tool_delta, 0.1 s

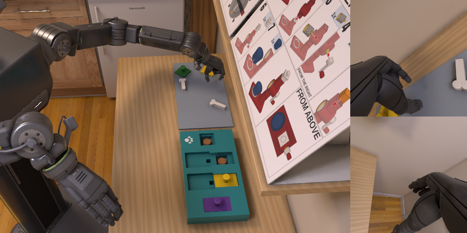R -158 679 359, 0 100 0, 87 0 -49, 81, tips 13 -10 103, 18 89 104, 3 90 105, -11 90 102, -24 88 86. L 154 1015 1080, 0 100 -1, -98 0 -19, 23, tips 13 -15 105, 13 -64 105, 5 -37 62, -8 -34 55, -18 -33 50. Base. Camera 1093, 0 76 65, 100 0 0

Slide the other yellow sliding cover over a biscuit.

R500500500 L425487504500499489500t500500500i500500500m500500499r500499499l500500500 B500500500
